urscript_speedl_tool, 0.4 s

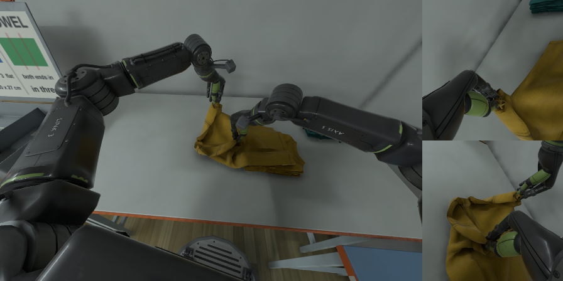R 95 372 358, 0 100 -1, -54 1 84, 0, tips 15 38 125, 22 49 125, 7 51 127, -13 47 122, -28 49 110. L 21 325 527, -4 100 -8, -53 -9 -84, 0, tips 15 -39 125, 21 -52 126, 5 -51 126, -12 -47 121, -28 -49 109. Base. Camera 460, 0 73 68, 100 0 0

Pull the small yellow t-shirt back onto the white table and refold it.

speedl(in_tool([0.021, -0.005, -0.042, 0.00, -0.01, 0.09]), a=5) # right
rq_move(255) # right
set_thumb([0.000, 0.000, 0.000]) # right
set_index([0.000, 0.000, 0.000]) # right
set_middle([0.000, 0.000, 0.000]) # right
set_ring([0.000, 0.000, 0.000]) # right
set_little([0.000, 0.000, 0.000]) # right
speedl(in_tool([-0.001, 0.000, 0.000, 0.00, 0.00, 0.00]), a=5) # left
rq_move(255) # left
set_thumb([0.000, 0.000, 0.000]) # left
set_index([0.000, 0.000, 0.000]) # left
set_middle([0.000, 0.000, 0.000]) # left
set_ring([0.000, 0.000, 0.000]) # left
set_little([0.000, 0.000, 0.000]) # left
set_base([0.000, 0.000, 0.000])
